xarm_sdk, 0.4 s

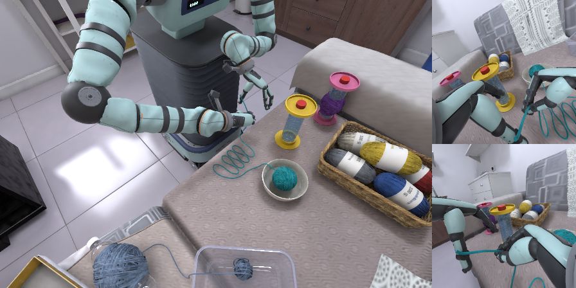R 417 -60 144, -37 74 -56, 89 45 0, 0, tips 11 39 103, 18 39 104, 3 37 104. L 408 -23 163, 17 -30 -94, -87 -49 0, 81, tips 13 11 103, 18 -85 105, 3 -90 106. Camera 734 -471 677, -46 37 -81, 67 74 -4
right.set_servo_cartesian([417.0, -59.8, 144.5, 179.7, -56.2, 116.9])
right.set_gripper_position(0)
right.move_thumb(11.2, 38.9, 103.3)
right.move_index(18.2, 39.1, 104.5)
right.move_middle(2.8, 37.2, 104.4)
left.set_servo_cartesian([407.5, -23.4, 163.3, 179.9, -20.5, -60.3])
left.set_gripper_position(850)
left.move_thumb(12.6, 10.6, 103.1)
left.move_index(17.8, -85.3, 105.4)
left.move_middle(3.4, -89.5, 105.5)

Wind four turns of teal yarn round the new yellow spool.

right.set_servo_cartesian([419.7, -60.0, 144.7, 179.8, -55.0, 116.1])
right.move_thumb(16.6, 62.0, 91.3)
right.move_index(15.1, 22.8, 95.4)
right.move_middle(4.8, 29.2, 99.7)
left.set_servo_cartesian([410.1, 38.1, 161.9, 179.7, -32.5, -61.9])
left.move_index(17.8, -88.4, 104.0)
left.move_middle(3.3, -89.8, 105.5)
